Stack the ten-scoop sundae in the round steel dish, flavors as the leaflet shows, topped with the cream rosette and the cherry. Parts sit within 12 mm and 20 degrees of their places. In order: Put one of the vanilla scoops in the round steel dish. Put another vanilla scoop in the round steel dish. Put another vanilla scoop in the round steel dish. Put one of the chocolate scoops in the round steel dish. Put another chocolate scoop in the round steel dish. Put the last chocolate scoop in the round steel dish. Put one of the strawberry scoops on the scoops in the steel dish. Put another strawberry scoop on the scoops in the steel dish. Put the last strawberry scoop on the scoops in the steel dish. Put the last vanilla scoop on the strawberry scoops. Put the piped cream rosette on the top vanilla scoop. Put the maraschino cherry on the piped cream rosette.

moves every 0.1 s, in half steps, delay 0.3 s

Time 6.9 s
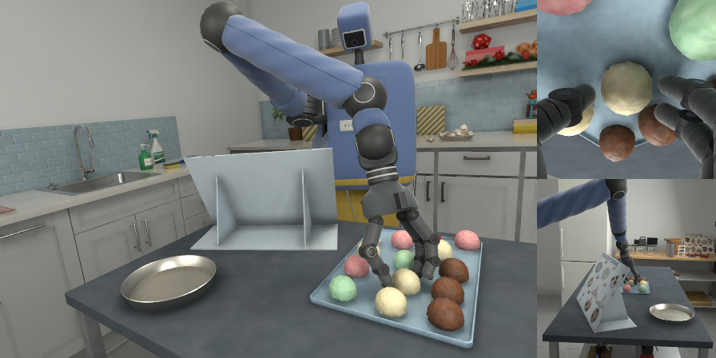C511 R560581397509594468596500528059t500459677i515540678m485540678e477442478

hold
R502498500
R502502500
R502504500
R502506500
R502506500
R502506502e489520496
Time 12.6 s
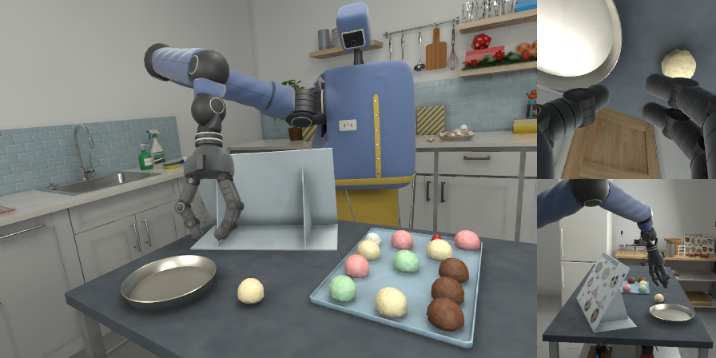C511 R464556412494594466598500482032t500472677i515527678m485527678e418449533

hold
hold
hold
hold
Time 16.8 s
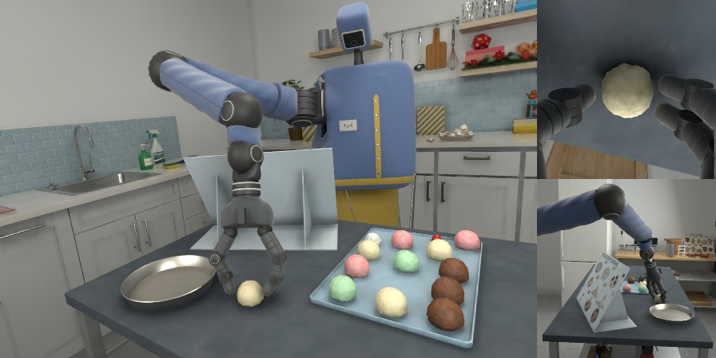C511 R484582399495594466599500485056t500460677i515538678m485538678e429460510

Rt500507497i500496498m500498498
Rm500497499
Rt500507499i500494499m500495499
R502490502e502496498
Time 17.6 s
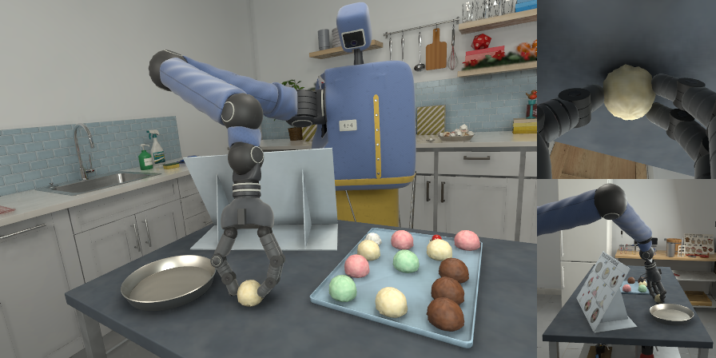C511 R483582399494594466599500485041t500468676i515532678m485531677e429460509

R427438526500508500500
R421448529502510500500
R417454530502510500500
R414456532500508500500e467496563
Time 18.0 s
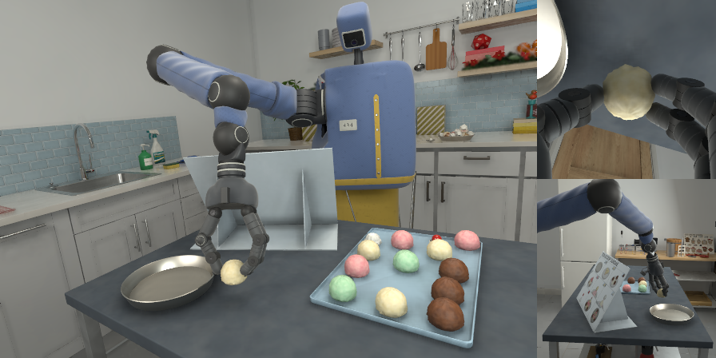C511 R474570403494594466598500483041t500468676i515532678m485530677e426454517

R412462533500508500500e470496561
R412470533500510502500e467520555
R410486533502510502500e461544551
R412506533502508502500e466544546
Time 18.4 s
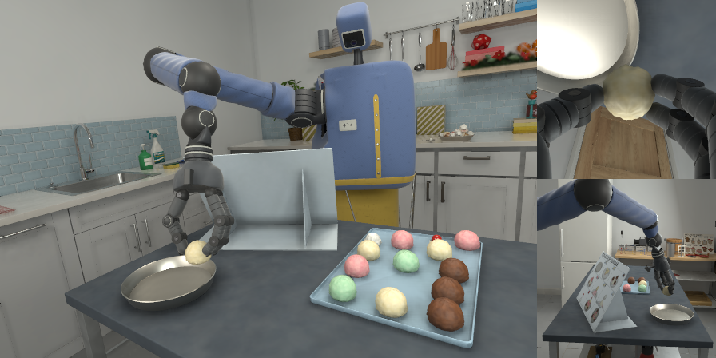C511 R458562408492594466597500477041t500468676i515532678m485530677e418453531

R418524531500508500500e473536542
R440534523500506500500
R467534514500504502500
R487524506e489532504
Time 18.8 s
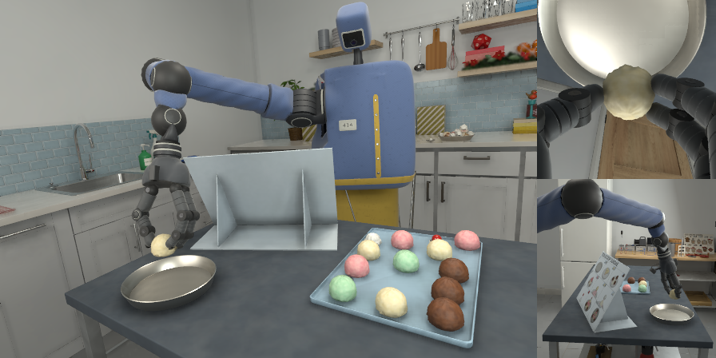C511 R436561416490594467595500470041t500468676i515532678m485530677e411458543

R497510504
hold
hold
R506516509
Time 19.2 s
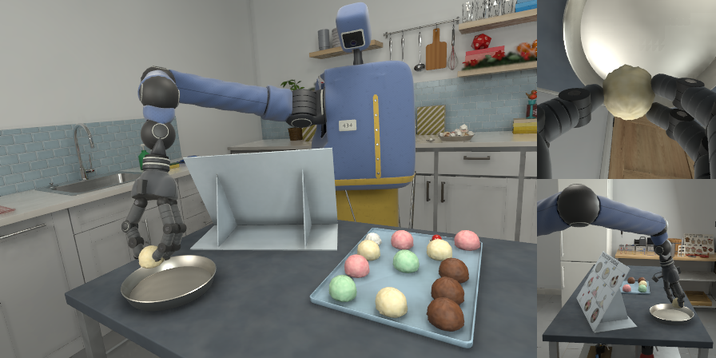C511 R429567418489594468595500468041t500468676i515532678m485530677e407464547

R507536516
R506552513
R503552505t500506499i500495499m500497500
R504544503t500502500i500498500m500499500e500516490
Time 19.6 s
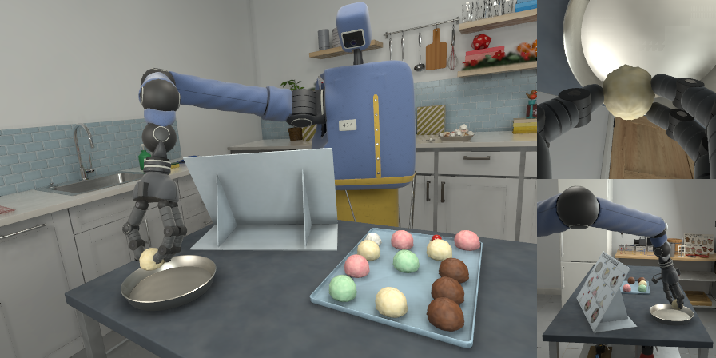C511 R429570419489594468595500468041t500468676i515532678m485530677e407465548

R504528501t500499500i500501500m500501500e499514494
R504512503t500498500i500502500m500502500e498510498
Rt500497500i500503500m500503500
Rt500497500i500503500m500503500
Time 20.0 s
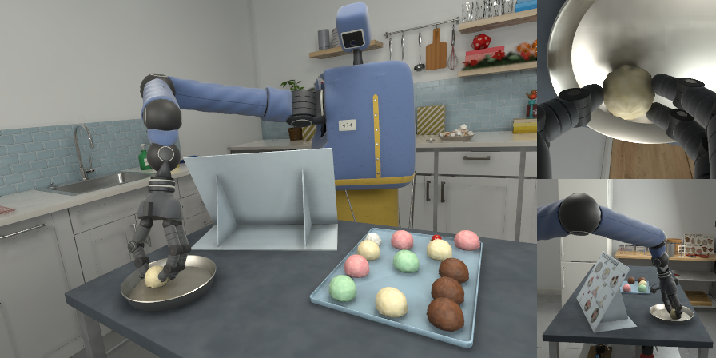C511 R429581420489594468595501468042t500467677i515532678m485531678e406470547

hold
hold
Rt500499500m500501500
R504492501m500501500
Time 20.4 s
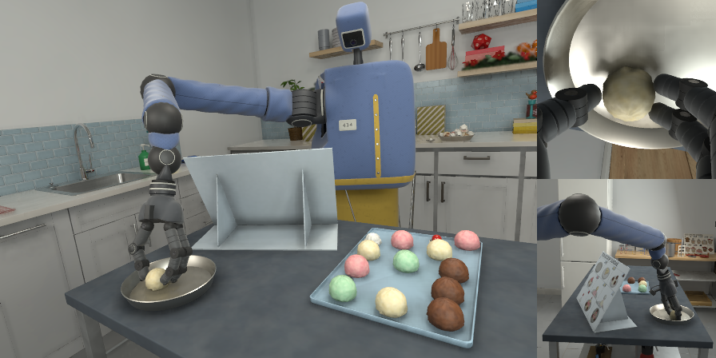C511 R429582420489594468595500468049t500464677i515535678m485534678e406471547

R506478499m500501500
R513462496m500501500
R537448489
R561440480t500496500i500504500m500504500
R581446471500496500500m500505500e525470454
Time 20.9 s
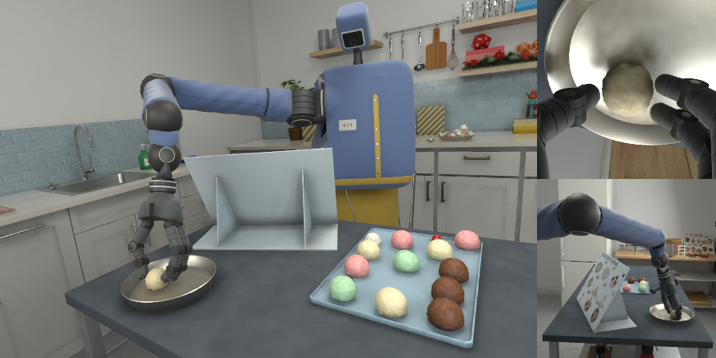C511 R430580420489594467595500468050t500463677i515536678m485535678e406470547

R592458467500494500500t500496500m500504500e531468445
R598468466500494500500e534474440
R600472467500494500500e535480438
R602480469500492500500e537482438
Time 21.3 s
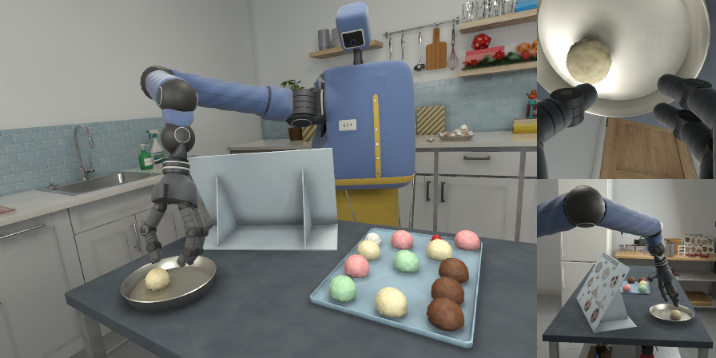C511 R443569415489594467595500469057t500460677i515539678m485539678e409464541

R604484472500492500500
R604490472500492500500
R604496470500492500500e541494437
R604498470500492500500e545492436
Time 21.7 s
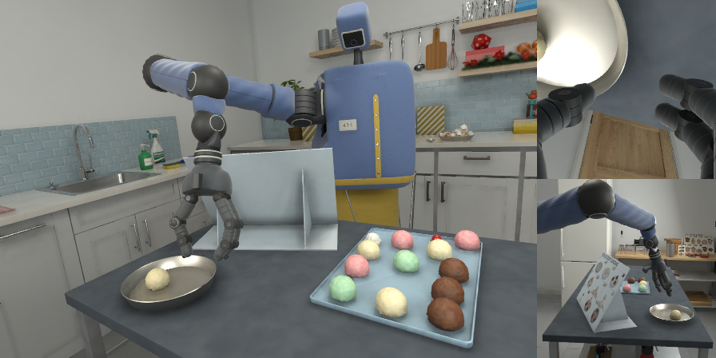C511 R464565408491594467597500474059t500459677i515540678m485540678e417458528

R604498470498492500500e547496436
R604498468498492498500e547500438
R602498467500492498500e551500437
R602498467500492500500e555500438
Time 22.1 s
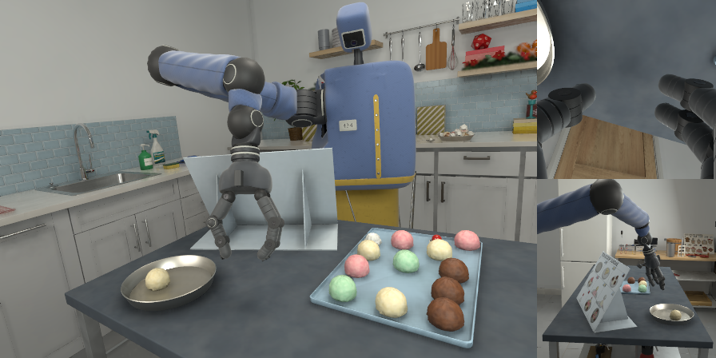C511 R486564402492594466598501480059t500458677i515540678m485540678e427455514

R604500470498492500500e557504438
R604502470498492500500e559504440
R604502468498492500500e563504439
R604504468498492500500e567506440
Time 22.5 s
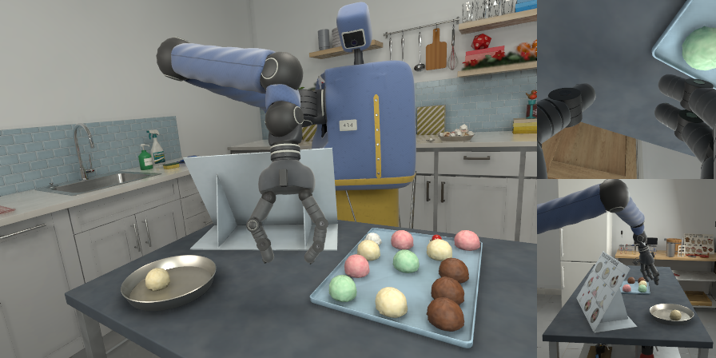C511 R505564395494594466599500484059t500458677i515540678m485540678e439454501

R602506467500492500500e569510442
R598512470500494500500e566516446
R589516473498496500500e563516451
R567518481
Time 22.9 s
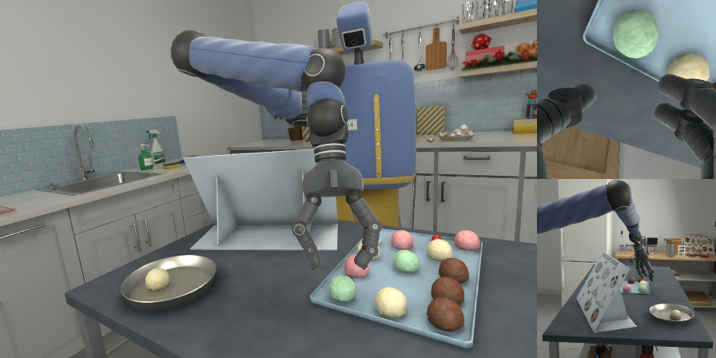C511 R530566387496594465600500491059t500458677i515540678m485540678e454453488

R543520488
R521512496
hold
hold
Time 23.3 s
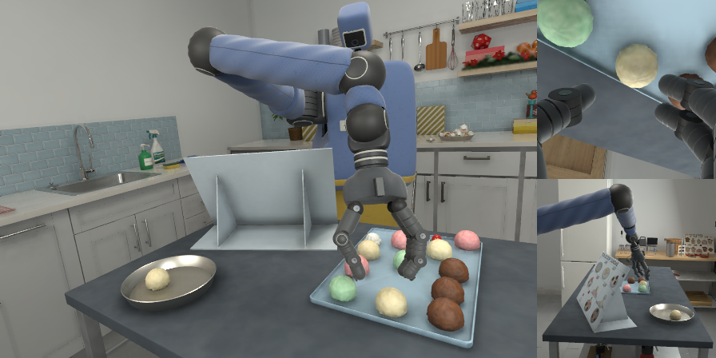C511 R546570382497594465600501493059t500458677i515540678m485540678e468455478

hold
R502516500
R502534500
R502540500
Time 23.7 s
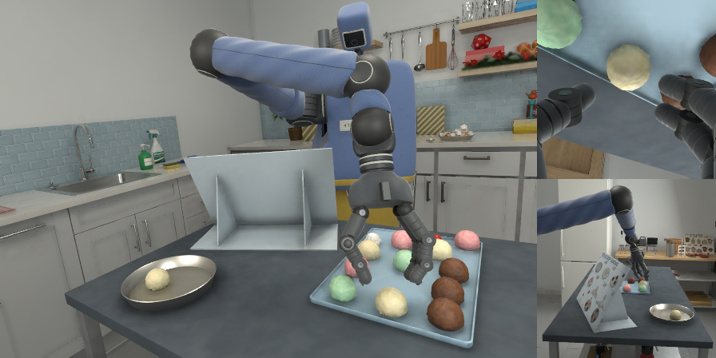C511 R547571382497593464600500493059t500458677i515540678m485540678e469457476

R502532502
R502522502
R502514502
hold
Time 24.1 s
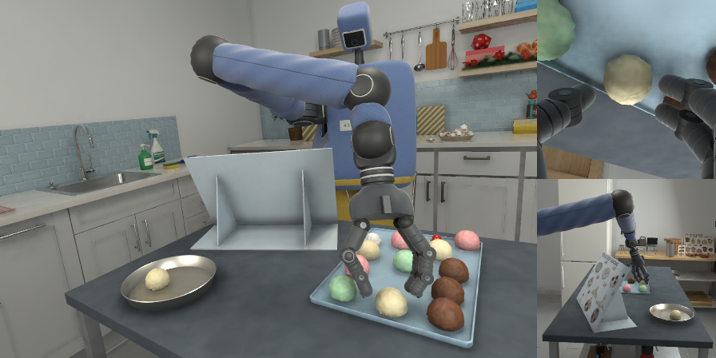C511 R547578381498593464600500493059t500458677i515540678m485540678e469461475

hold
hold
R502502502t500509500i500491500m500492500
R501504504t500512500i500488500m500488500
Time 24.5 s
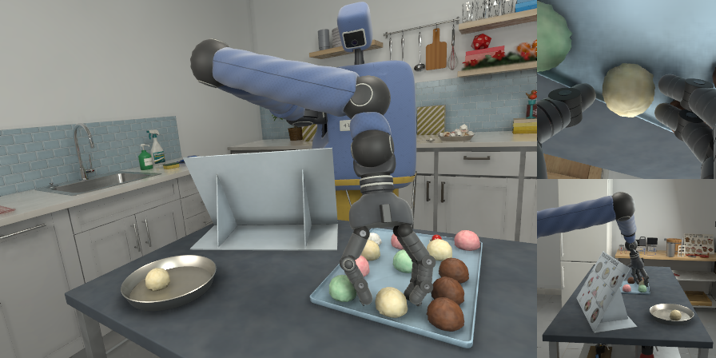C511 R547581382497593464600500493059t500458677i515540678m485540678e469463474

R501504504t500512500i500488500m500488500e500506498
R504502503t500503499i500498499m500498500e502502498
Rt500505498i500497499m500498499
R502502500t500508497i500495498m500495498
hold
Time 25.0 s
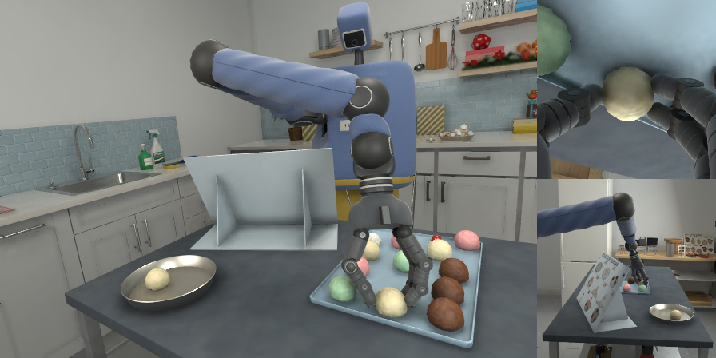C511 R547582382498593464600500493042t500467677i515531679m485532678e469464474

R502498502t500508498i500494499m500494499
R498482502
R489464504
R465444509500498500500
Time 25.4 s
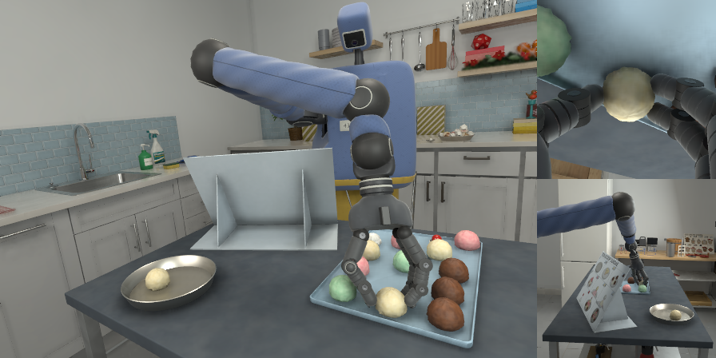C511 R547582382497593464600500493041t500468676i515531678m485532678e469463474

R440436515502496500500e451468541
R419438519500492500500e436468555
R410448523500488500500e426476563
R403456526500486500500e424486566
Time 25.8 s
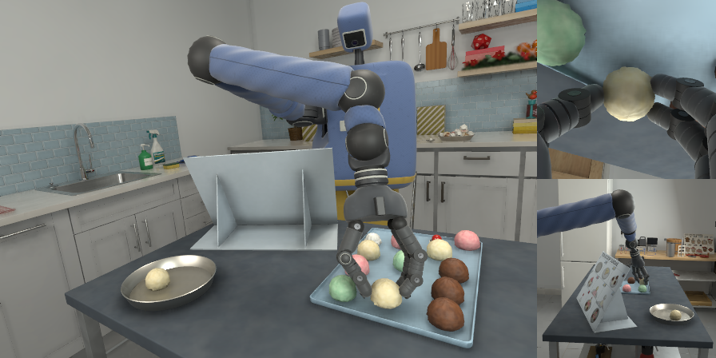C511 R544576383498593464600500494041t500468676i515531678m485532678e465460477

R403460526502486500500
R401466527502486500500
R400470529500484500500e428500573
R398474531500484500500e430502576
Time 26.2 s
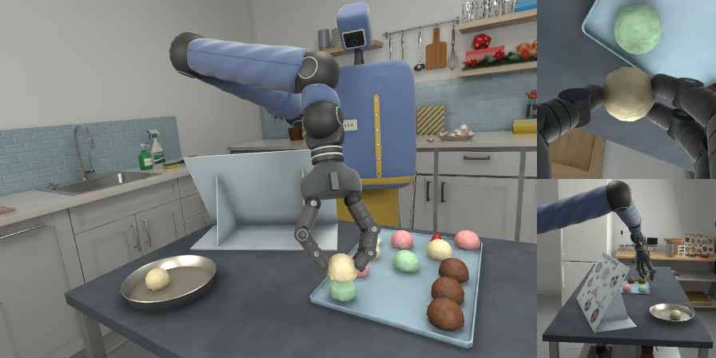C511 R525565387501593464600500502041t500468676i515531678m485532678e450454491

R398478533500482500500e434506577
R398482533500482500500e438510575
R399486535500484500500e442516574
R399492537500484502500e449516571
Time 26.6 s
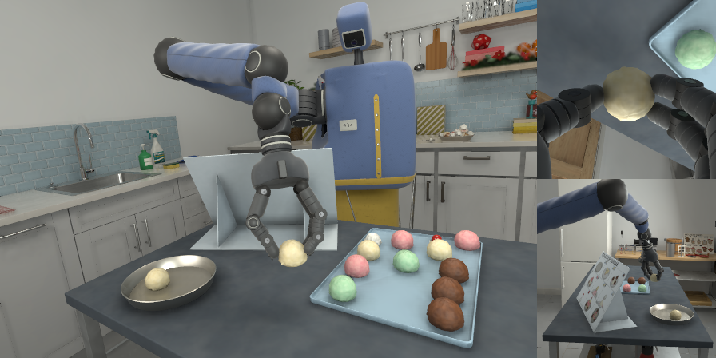C511 R503559393505593465599500513041t500468676i515531678m485532678e434453507

R397496537500484502500e451518572
R399502537502484500500e457520565
R399508537502484500500e461522562
R402514534500484500500e467524555
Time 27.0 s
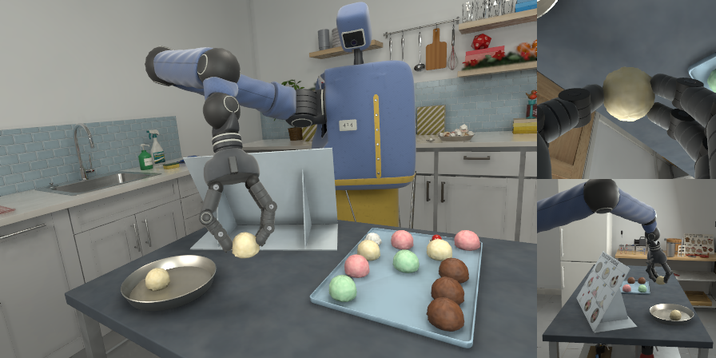C511 R480557400509593465597500526041t500468676i515531678m485532678e422455523

R402520534500486502500e469526551
R408532531500488502500e473530544
R419540527500490502500e477532534
R445542520e484530519
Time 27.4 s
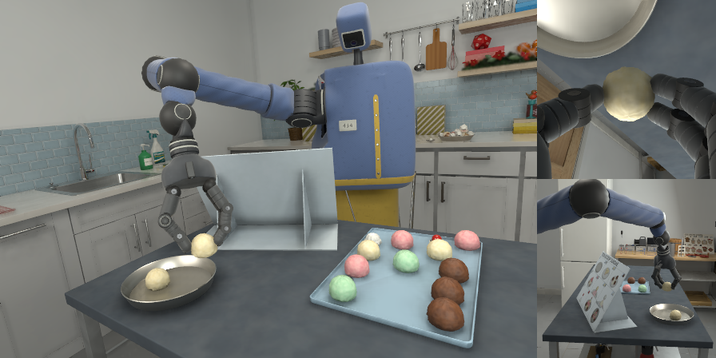C511 R458559407514593467593499538041t500468676i515531678m485532678e413459537

R471534511e493520505
R493520505
R502504502
hold
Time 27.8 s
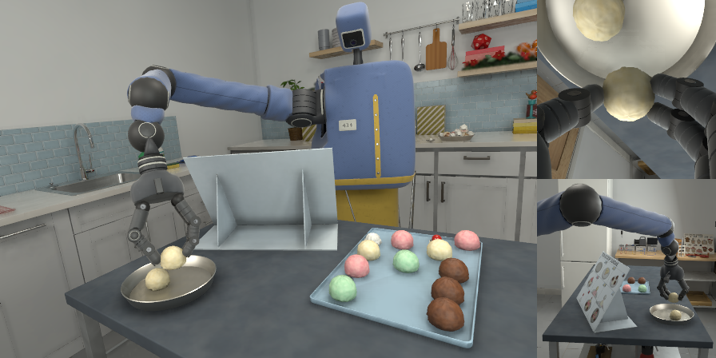C511 R441568412516593468590500544041t500468676i515531678m485532678e408464545

hold
R502516502
R501534504
R501542504e493538496
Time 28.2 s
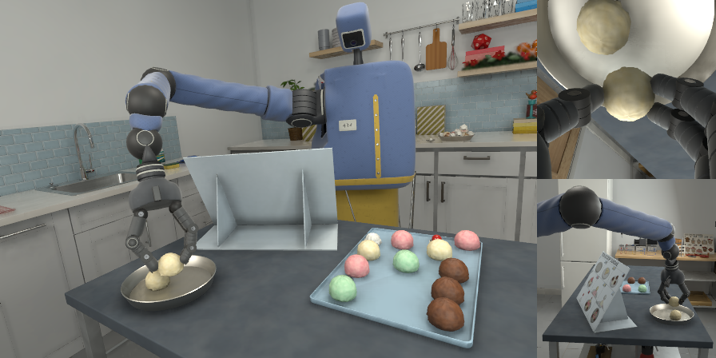C511 R440571413515594468590500544041t500468676i515531678m485532678e408465545

R502534502e490546500
R501526504
R502518502t500505499i500495499m500495499
R504510501t500502500i500498500m500498500
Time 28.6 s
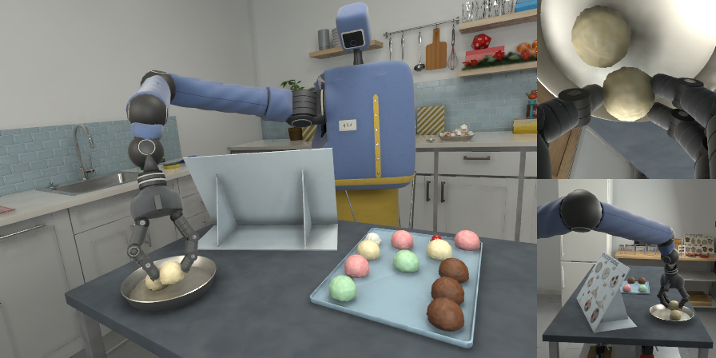C511 R440577413515594468590500544041t500468676i515531678m485532678e407469545

R504504501t500499500i500501500m500501500
Rt500498500i500502500m500502500
Rt500497500i500504500m500504500
hold
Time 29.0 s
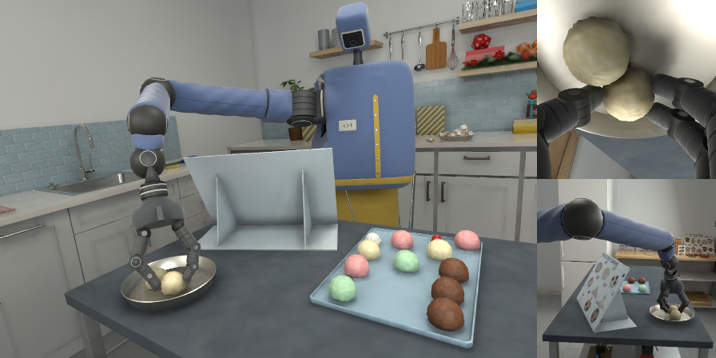C511 R439582413515594468590500544042t500467676i515531678m485532678e406473545

Ri500503500m500502500
Rt500498500
hold
R504494503
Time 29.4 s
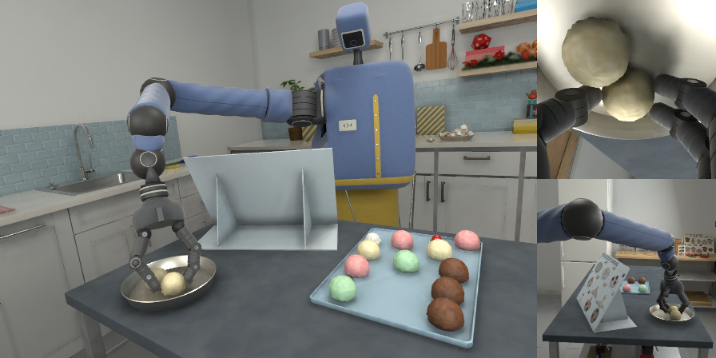C511 R439582413515594468590500544048t500464677i515535678m485535678e406474545

R506478501
R512458500
R536440501
R563432500t500496500i500504500m500504500
R588438499e514470478
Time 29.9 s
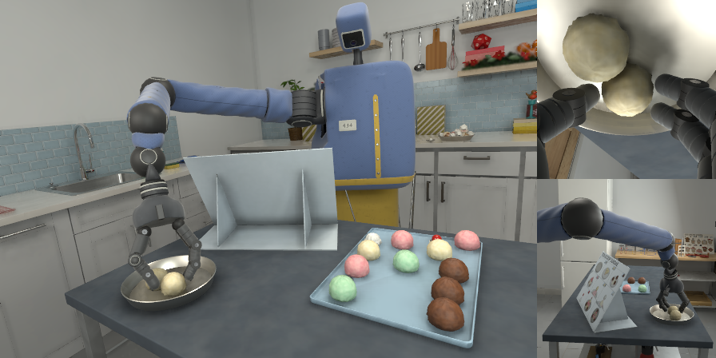C511 R440580413515593468590500544051t500463677i515536678m485536678e406473545

R602452498m500504500e518472469
R611468497502502498500e522476460
R613476498502502498500
R614482500
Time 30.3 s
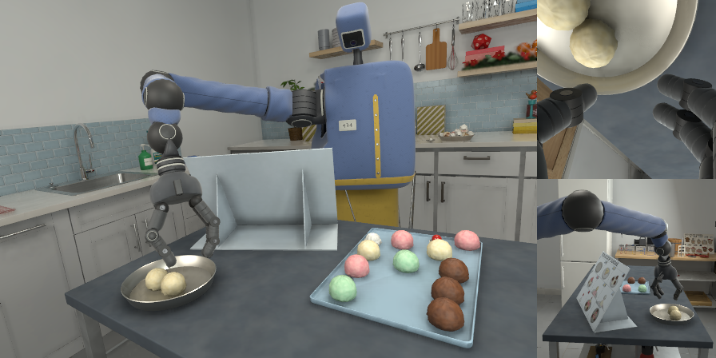C511 R454567413515593468590501544057t500460677i515539678m485539678e408468543

R616486503502502500500e529484449
R616486503e533480445
R616484501e536484444
R616486503500502498500e536488444
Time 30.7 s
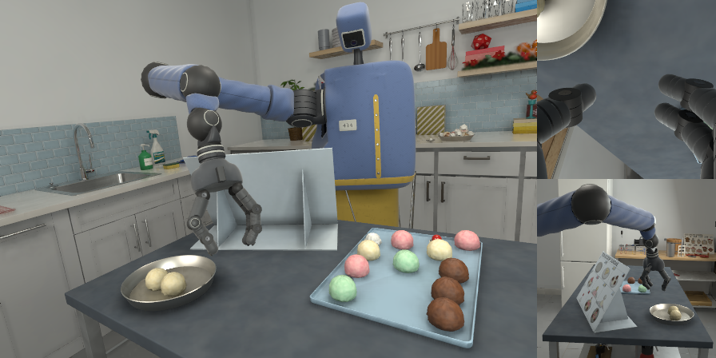C511 R478563413515594468590500543058t500459677i515540678m485540678e413463535

R615486505502502498500e540486441
R615486508502502500500e545484440
R615486508e549484440
R616486511500502500500e550484441
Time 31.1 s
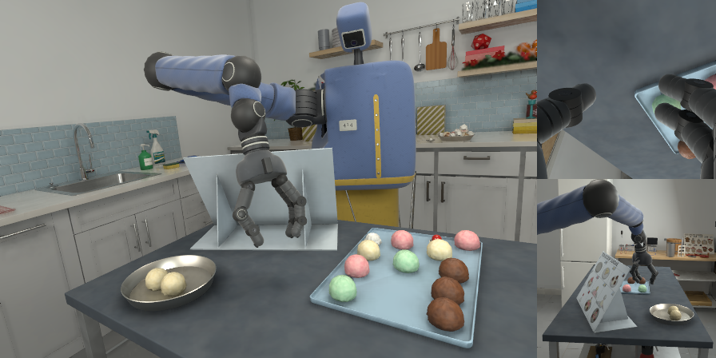C511 R502561413514594469591500541058t500459677i515540678m485540678e421458523

R616488511e555484440
R615492515502502500500e557484440
R615494515e561488439
R615498519e565492439
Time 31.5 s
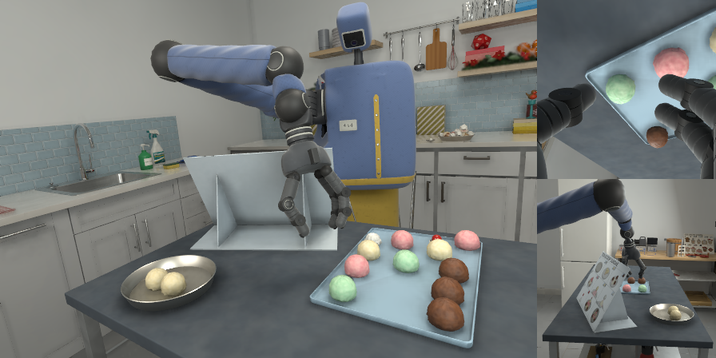C511 R526558415513594469592500539058t500459677i515540678m485540678e432453509

R612502520502502498500e567494442
R612506522e573496441
R614510523500502500500e575500439
R613516525e579504440
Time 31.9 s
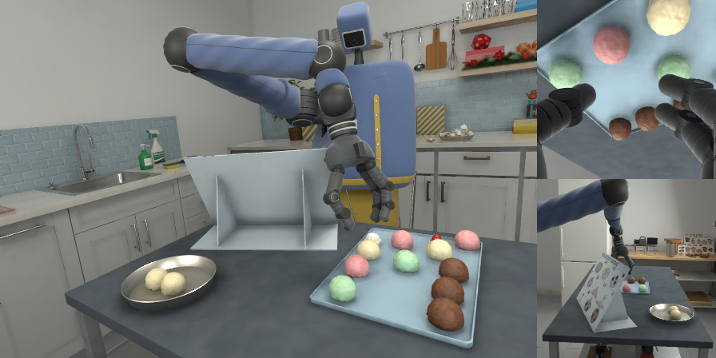C511 R550558419512595470592500538058t500459677i515540678m485540678e447449496

R611522526e581508443
R603532525502500500500e580516445
R591538522e575522450
R564540517e550528463
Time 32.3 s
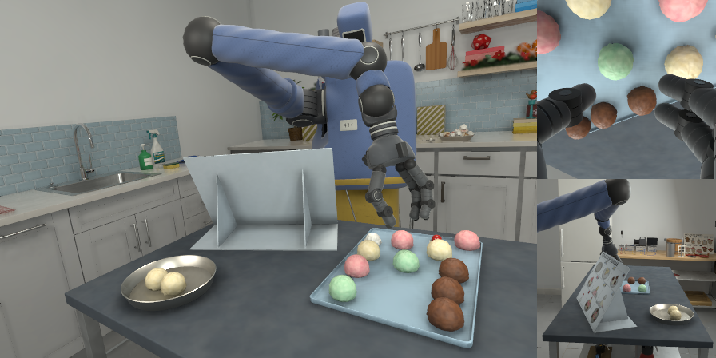C511 R571561423511595470593500537058t500459677i515540678m485540678e464447483

R536536511e525528476
R515522507
hold
hold
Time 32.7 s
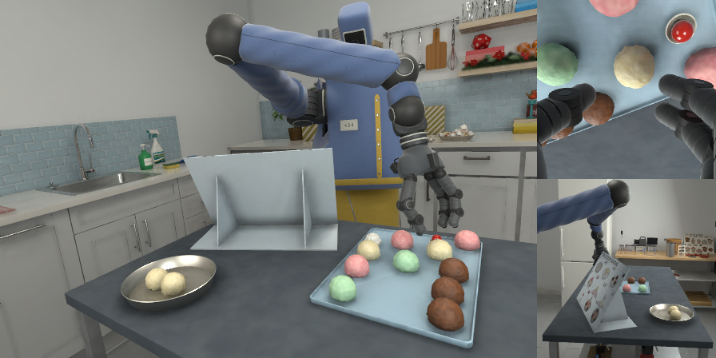C511 R590570427511595471593501537058t500459677i515540678m485540678e481450473

hold
R504518499
R505536495500502500500
R505540495
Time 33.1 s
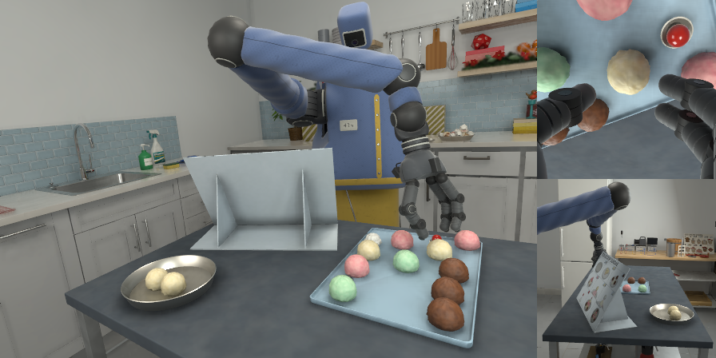C511 R591572428511595471593500537058t500459677i515540678m485540678e482452471

R504530499
R502522502
R502514502
R502506502
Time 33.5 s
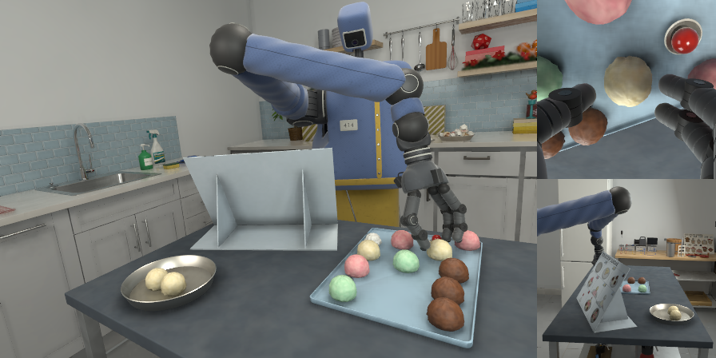C511 R591578427511595471593500536058t500459677i515540678m485540678e483457469

hold
hold
hold
R502500500t500508500i500491500m500492500
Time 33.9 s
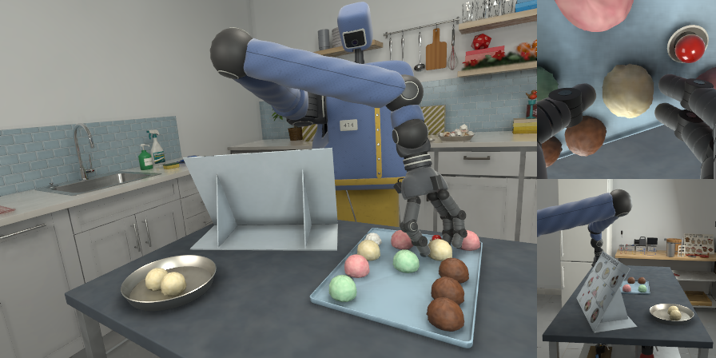C511 R591581427511595471593500536058t500459677i515540678m485540678e483460468

R502504500498500500500t500512500i500488500m500488500
R502506502t500512500i500488500m500488500e494504501
R502504502t500503500i500498500m500498500
Rt500504498i500497498m500498499
Rt500507497i500494498m500495498
hold
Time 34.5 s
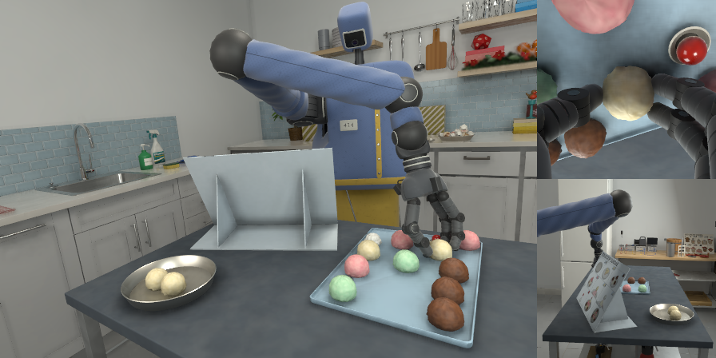C511 R591582427512595470593500536042t500467677i515532679m485532678e483460468

R502498500t500508498i500493499m500494499
R500482500
R493464496
R474444487
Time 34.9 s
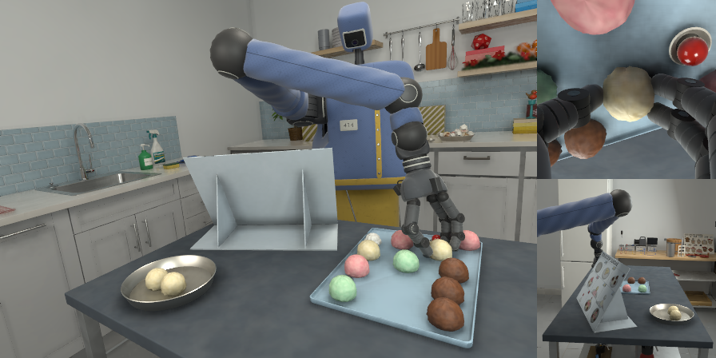C511 R591583427512595470593500536042t500468676i515532678m485532678e483460468

R451436478e450466535
R429442468500504500500e438470543
R416454461500508500500e437482542
R410466460502512500500e437492541
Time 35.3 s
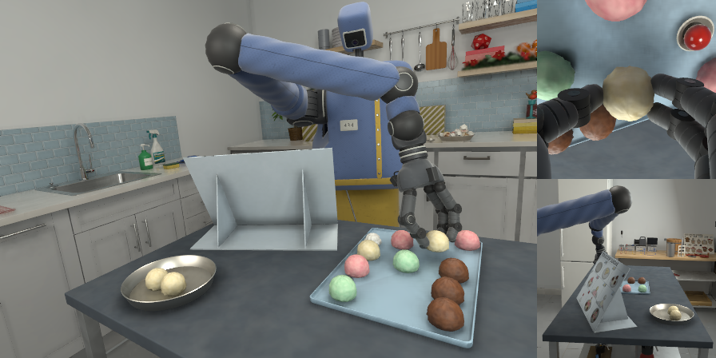C511 R587574425511595470593500536041t500468676i515531678m485532678e480456471

R406472461502512500500e439498539
R405480463500514502500e442502537
R403482464498514502500e444504538
R402484468500516502500e446504538
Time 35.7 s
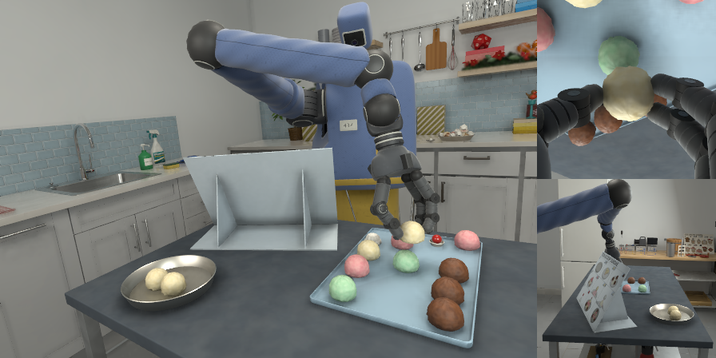C511 R569565416510595470595499530041t500468676i515531678m485532678e467451480

R400486472500516500500e447506540
R399488476500516500500e449506541
R398488480500518502500e451508539
R399490484500518502500e453508540
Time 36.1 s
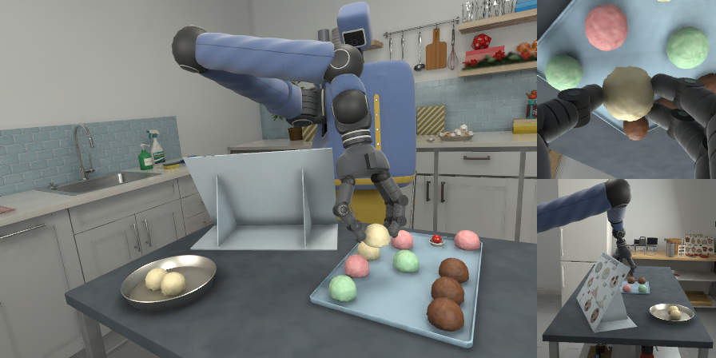C511 R547562409507595469598499520041t500468676i515531678m485532678e455451488

R398492488500518502500e453510542
R395492494500516502500e452510546
R396496502500516502500e452512548
R395496506500518502500e451512550
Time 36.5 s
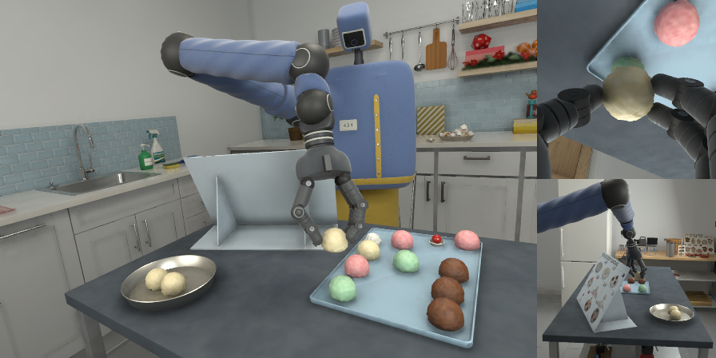C511 R525561404503595469600499507041t500468676i515531678m485532678e444452497

R396498510500518502500e454514548
R396500518500518502500e453516552
R399504525500516502500e452518556
R400504529500516502500e454518558
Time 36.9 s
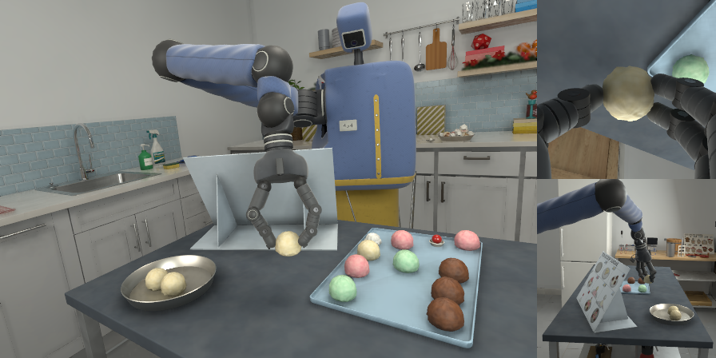C511 R502560404499595469600499495041t500468676i515531678m485532678e434453507

R402508534500516500500e456520559
R405510538500516500500e458522559
R406512541500514502500e457524563
R408514545500514502500e459526563
